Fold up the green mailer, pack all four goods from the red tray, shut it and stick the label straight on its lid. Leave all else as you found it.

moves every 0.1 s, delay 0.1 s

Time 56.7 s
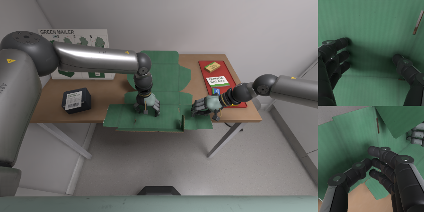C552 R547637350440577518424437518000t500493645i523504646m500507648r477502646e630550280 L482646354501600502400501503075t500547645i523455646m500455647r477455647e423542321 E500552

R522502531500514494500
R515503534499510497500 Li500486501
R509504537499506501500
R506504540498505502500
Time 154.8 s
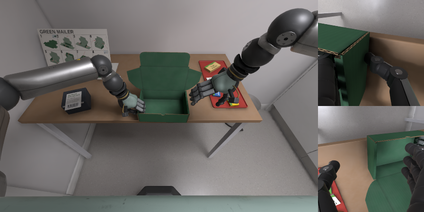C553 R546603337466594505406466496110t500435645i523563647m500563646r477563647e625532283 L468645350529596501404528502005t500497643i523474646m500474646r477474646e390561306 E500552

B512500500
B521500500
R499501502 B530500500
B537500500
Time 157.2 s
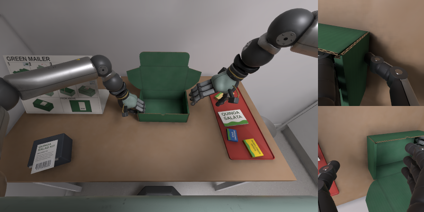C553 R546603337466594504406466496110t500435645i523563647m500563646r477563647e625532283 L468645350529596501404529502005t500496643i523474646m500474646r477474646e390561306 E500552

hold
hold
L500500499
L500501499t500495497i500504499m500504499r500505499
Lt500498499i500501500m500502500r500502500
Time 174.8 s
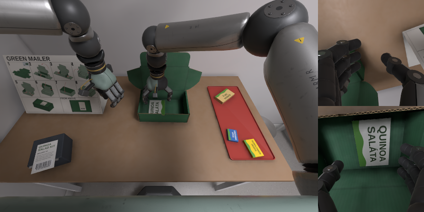C553 R498622357500600500400500502095t500443645i523555646m500555646r477555646e557525317 L448602339500600500411500545034t500527645i523475646m500475647r477475647e391509295 E500552

R548492495
R555497495
R555497495
R553497495
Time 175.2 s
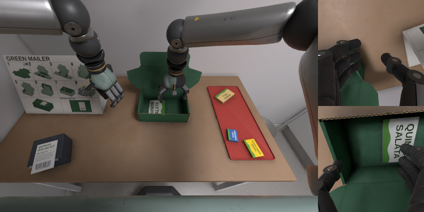C553 R519619356500600500400500502095t500443645i523555646m500555646r477555646e576522314 L447602339500600500411500545034t500527645i523475646m500475647r477475647e391509295 E500552

R553497495e539495486
R553497495
R551497496t500504500i500497500m500497500r500497500
R548499501499504499500t500507500i500494500m500494500r500494500
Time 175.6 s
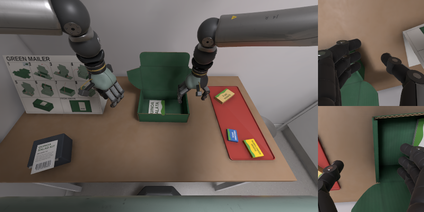C553 R542618354500600500400500502094t500443645i523555646m500555646r477555646e595521307 L447602339500600500411500545034t500527645i523475646m500475647r477475647e391509295 E500552

R542501506500509500500i500494500
R536502512500514500500t500503500i500495500m500495500r500495500
R533504516500517499500t500502500e505505499
R530504518500518499500e501505501
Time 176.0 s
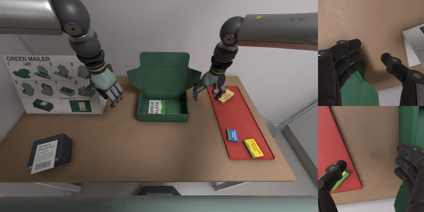C553 R559620359500600500402500521083t500448645i523549646m500549646r477549646e601523303 L447602339500600500411500545034t500527645i523475646m500475647r477475647e391509296 E500552

R529504518500517500500t500500501i500498501m500498501r500498501e500506502
R530505518500518500500t500504501i500497501m500497501r500497501
R530504519501518499500t500502500i500500501m500500501r500500501
R530504518501518499500i500501500m500501500r500501500
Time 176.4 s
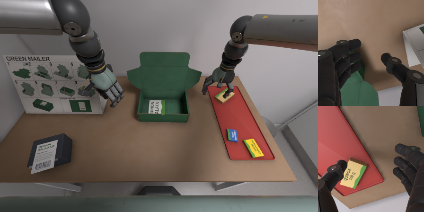C553 R572622368500600500411500546078t500450645i523547647m500547647r477546647e602526304 L447602339500600500411500545034t500527645i523475646m500475647r477475647e391509295 E500552

R530504519500518500500
R530505519500518500500
R529504519501518500500
R530504518501518499500
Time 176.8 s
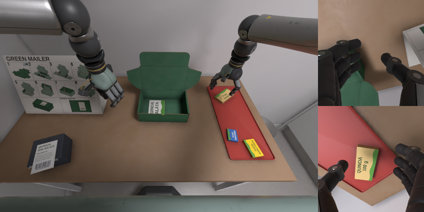C553 R585624376499600500427500569079t500451645i523548647m500548647r477548647e600531306 L447602339500600500411500545034t500527645i523475646m500475647r477475647e391509295 E500552

R528503516501517499500
R516501510501510500500
hold
R500499499
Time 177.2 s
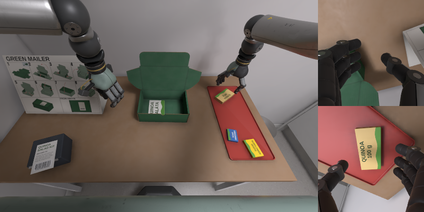C553 R593625381499600500440499580079t500451645i523548647m500548647r477548647e597534308 L447602339500600500411500545034t500527645i523475646m500475647r477475647e391509295 E500552

R500499498500500499500
hold
hold
R503520499t500501500i500499500m500499500r500499500
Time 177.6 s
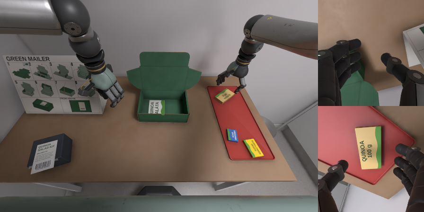C553 R593625381500600500440500580079t500451645i523548647m500548647r477548647e597534309 L447602339500600500411500545034t500527645i523475646m500475647r477475647e391509295 E500552

R506538498500501500500r500500499
R505538498t500505500i500498500m500498500r500498500
R502524499t500502500i500497500m500498500r500498500
R500515499t500503500i500498500
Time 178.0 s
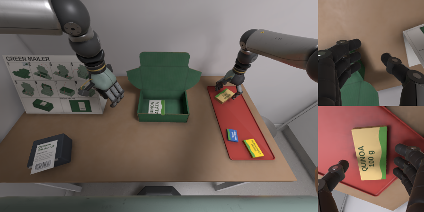C553 R595640381500600500440500580075t500453645i523546647m500546647r477546647e597543310 L447602339500600500411500545034t500527645i523475646m500475647r477475647e391509295 E500552

R500511498t500499500
Rt500501500i500499500m500499500r500498500
R500501498t500506500i500496500m500496500r500496500
Rt500501500i500499500m500499500r500499500
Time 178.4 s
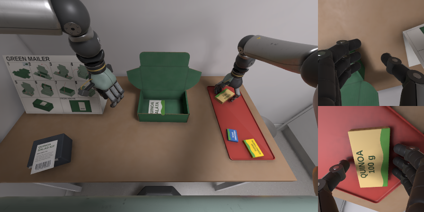C553 R595643381500600500440500580073t500455645i523545647m500545647r477544647e597545310 L447602339500600500411500545034t500527645i523475646m500475647r477475647e391509295 E500552

Rt500505500i500497500m500497500r500497500
Rt500502500
Rt500505500i500495500m500495500r500495500
Rt500505500i500495500m500495500r500495500
Rt500505500i500495500m500495500r500495500
Rt500505500i500495500m500495500r500495500
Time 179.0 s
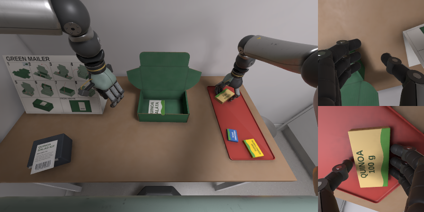C553 R595643381500600500440500580061t500460645i523539647m500539647r477539647e597545310 L447602339500600500411500545034t500527645i523475646m500475647r477475647e391509295 E500552

Rt500505500i500495500m500495500r500495500
Rt500505500i500495500m500495500r500495500
Rt500501500i500499500m500499500r500499500
Rt500505499i500498499m500498499r500498499
Rt500509498i500496499m500496499r500496499
Rt500512498i500494499m500495499r500494499
hold
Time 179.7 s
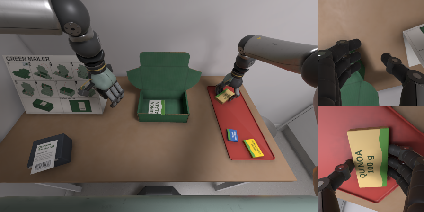C553 R595643381500600500440500580053t500464645i523535646m500535646r477535646e597545310 L447602339500600500411500545034t500527645i523475646m500475647r477475647e391509295 E500552

Rt500512498i500494499m500494499r500494499
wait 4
R499495499e497496503
R499488499
R499477499
